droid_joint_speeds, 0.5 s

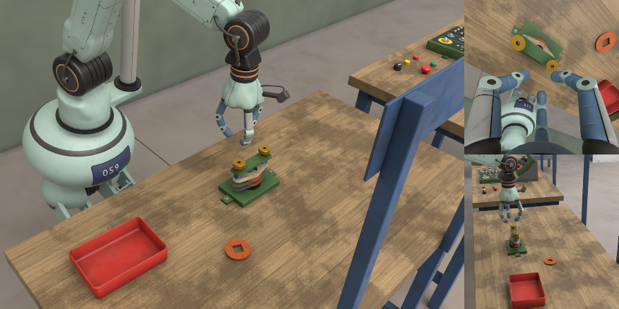R joints -8 10 92 -2 67 103, 459 65 172, 0 0 -100, -7 -100 0, 39, tips 0 -31 146, 22 13 146, -22 13 146. Torso joints 190. Base. Camera 971 -649 791, -47 63 -61, 78 62 5

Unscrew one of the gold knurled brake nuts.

[-0.19, 0.19, -0.24, -0.03, 0.06, 1.84, 0.72, 0.000, -0.008, 0.008, 0.029, 0.016, 0.013, -0.029, 0.016, 0.013, 0.000, 0.000, 0.000, 0.000]
